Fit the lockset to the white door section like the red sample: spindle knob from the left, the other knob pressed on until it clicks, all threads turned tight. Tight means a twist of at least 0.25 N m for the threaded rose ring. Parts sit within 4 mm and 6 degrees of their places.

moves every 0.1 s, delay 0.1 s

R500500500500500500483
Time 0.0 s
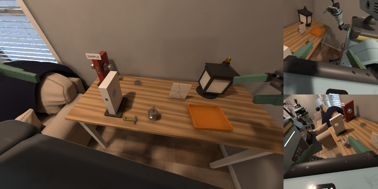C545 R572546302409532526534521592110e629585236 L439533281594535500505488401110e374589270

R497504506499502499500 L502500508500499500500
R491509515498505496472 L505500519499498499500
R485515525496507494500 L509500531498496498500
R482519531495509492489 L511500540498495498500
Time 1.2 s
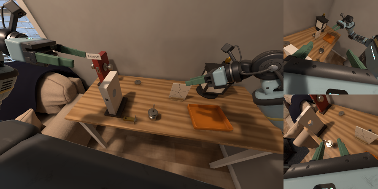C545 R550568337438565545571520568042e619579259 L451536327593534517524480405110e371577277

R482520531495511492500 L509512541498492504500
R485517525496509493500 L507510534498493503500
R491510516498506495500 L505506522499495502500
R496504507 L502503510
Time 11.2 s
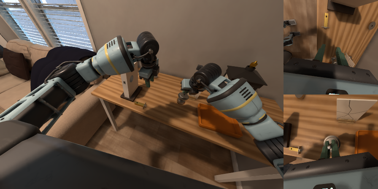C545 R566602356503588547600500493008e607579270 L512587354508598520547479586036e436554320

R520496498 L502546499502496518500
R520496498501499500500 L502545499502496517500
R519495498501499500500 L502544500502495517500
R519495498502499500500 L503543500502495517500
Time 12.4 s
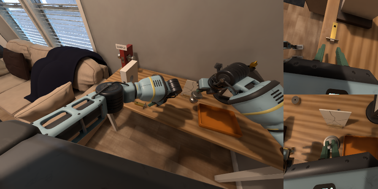C545 R583598355502586551600500497008e617577262 L514628353452585522542500591036e470567311

L495517505
L492524507
L490525507
L489524507501500500500
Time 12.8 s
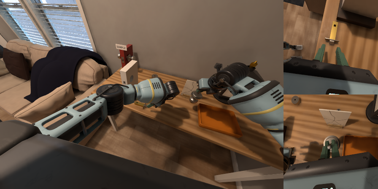C545 R583598355502586551600500497008e617577262 L512634355452585521541500591036e470569311

L490521506
L492515504
L495510502
L497505501
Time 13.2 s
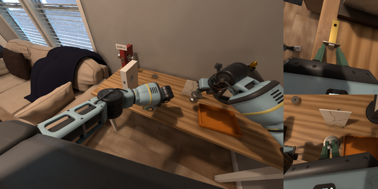C545 R583598355502586551600500497008e617577262 L508643357452585522541500591036e469574310

hold
L499500500500500500464
hold
hold
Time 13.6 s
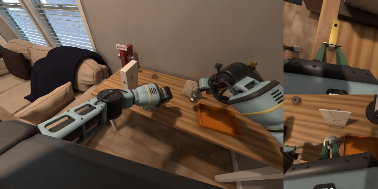C545 R583598355502586551600500497008e617577262 L507644357452585522541500591036e469574310

L500500501
hold
hold
hold
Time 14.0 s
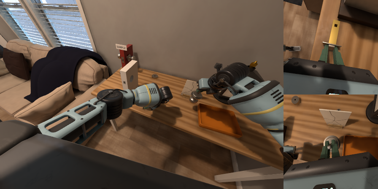C545 R583598355502586551600500497008e617577262 L507644358452585522541500591017e469574310

hold
L500491500
L500481500
L500472500
L499468499500500499500
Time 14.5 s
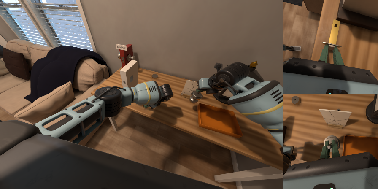C545 R583598355502586551600500497008e617577262 L507640358452585522542500591017e467572311

L494469499499502497500
L489473499498503494500
L483480498498505490500
L478485497498507487500
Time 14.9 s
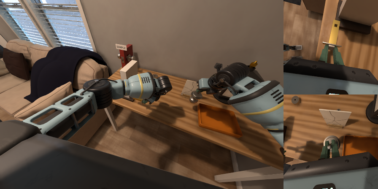C545 R583598355502586551600500497008e617577262 L504626357459588523545498589017e458566316

L474490497498509485500
L473491496497509484500
L473492496497509484500
L473491496498509484500
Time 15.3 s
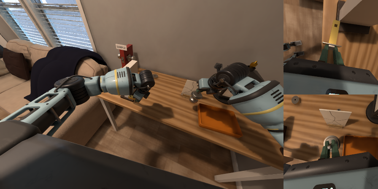C545 R583598355502586551600500497008e617577262 L493622355483596523554489583017e432565318

L472491495498510484500
R499498499 L472490495497510484500
L472490496497509483500
L473490495498509483500
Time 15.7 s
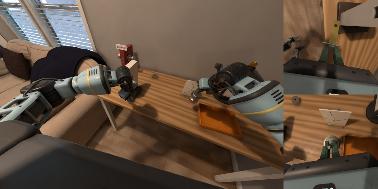C545 R583598355502586551600500497008e617577262 L482618353510597521562477576017e408565313

L472490495498509484500
R500499500501500500500 L473489495497510484500
L472489495497510483500
R500499500 L472489495498509483500
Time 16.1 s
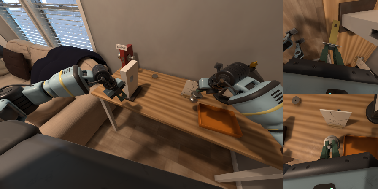C545 R583598355502585552600500497008e617577262 L470613351536592514564464568017e388565301

L474489495499509484500
L477490495500509484500
L482492497502508484500
R500499500 L488493499505506485500
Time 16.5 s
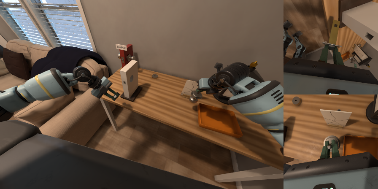C545 R583597355502585552600500497008e617577262 L459609349559580507562449560017e375563290

L494495501509504485500
R500498499 L499496502511503485500
L501497501512503485500
L501497501512503485500
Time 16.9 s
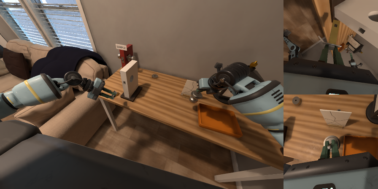C545 R583597355502585552600500497008e617577262 L457607349576564513551429548017e370563282

L501497502512503485500
L501497502512503485500
R500499500 L501496501513503485500
L501496501513502485500
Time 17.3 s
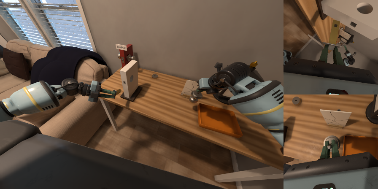C545 R583597355502585552600500497008e617577262 L458605350589542519535412532017e367567277

L501496501512502485500
R499499500501499500500 L501497500512503485500
L500496500512503486500e506521496
R500499500 L500496500511503487500e508520497
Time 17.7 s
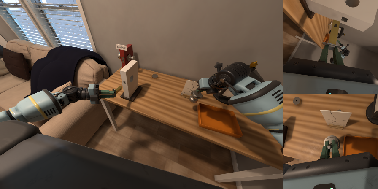C545 R583597355501585553600500497008e617577262 L458604350596518521516402514017e368574273

L500497500510502488500e509520497
L500498500508502490500
L500500499504501495500
hold
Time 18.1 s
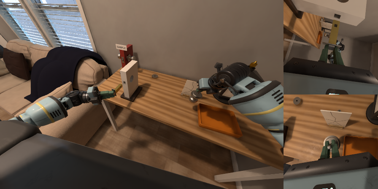C545 R583597355501585552600500497008e617577262 L458603351598500520500400501017e372583273

R500498499
hold
hold
L503500502
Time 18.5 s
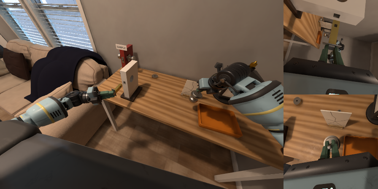C545 R583597355501585553600500497008e617577262 L458603351598500520500400500017e372583272

L507500504
L509500505500501499500
L508500507
L506500507
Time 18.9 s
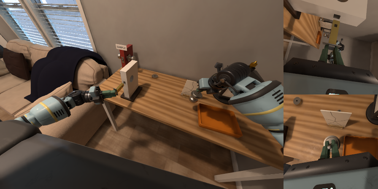C545 R583597355501585553600500497008e617577262 L461603353598500519500400500017e374585274

L504501506
hold
L501500501
hold
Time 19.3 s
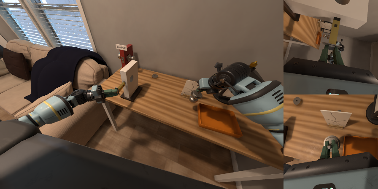C545 R583597355501585553600500497008e617577262 L462603355598500519500400500017e376586276

hold
L500499502
L501499504
L502499506
L503500506
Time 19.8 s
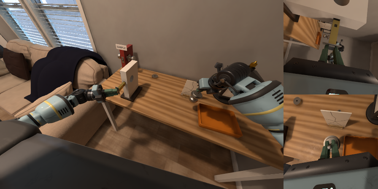C545 R583597355501585553600500497008e617577262 L463603356598500519499400500017e377586277

L502500505
L502500504
hold
hold
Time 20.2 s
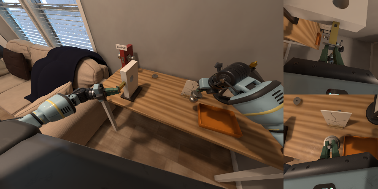C545 R583597355501585553600500497008e617577262 L463603358598500519500400501017e378587279

L500500500
hold
L500499501
L503499506
L506500512
L508500518
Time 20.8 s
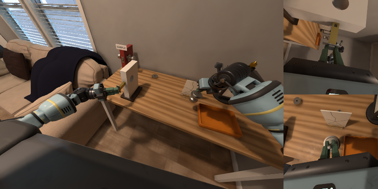C545 R583597355501585553600500497008e617577262 L464603359598500519500400500017e379587280

L510500522
L510499522
L510499521
L508500518
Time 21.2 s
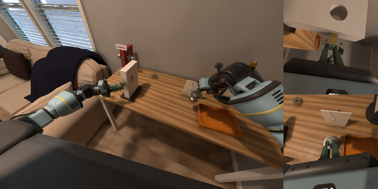C545 R583597355501585552600500497008e617577262 L468603368598499519499400500017e386589287

L506500515
L504500510
L503499506
hold
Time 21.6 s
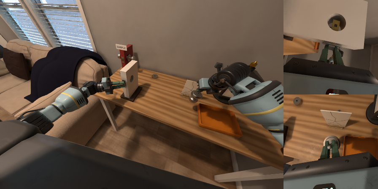C545 R583597355501585553600500497008e617577262 L470603374598500519500400500017e392589292

L501499502
hold
hold
L501500502501500500522
hold
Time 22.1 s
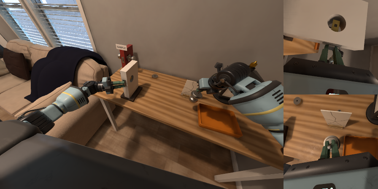C545 R583597355501585553600500497008e618577262 L471603375598500518500400501017e393589293

hold
hold
L495499501
L486499500
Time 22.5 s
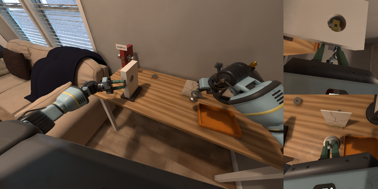C545 R583597355501585553600500497008e618577262 L471603375598500518500400500039e393589293

L476499496501499500504
R499499500500501501500 L470498493
R497497500499502503500 L470495492503501501506
R495497500498503506500 L475489492507502502500
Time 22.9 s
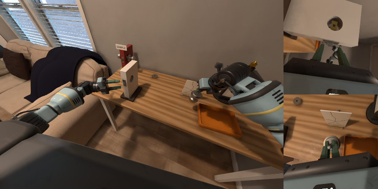C545 R583597355501585552600501497008e617577262 L462603373598500519500400499043e388588290

R494495500496504510500 L483482492511502502506
R491494500495505513500 L492477490514503503500
R489492500495506515500 L497472490517503504507
R489493500495507516500 L500470490518503504500
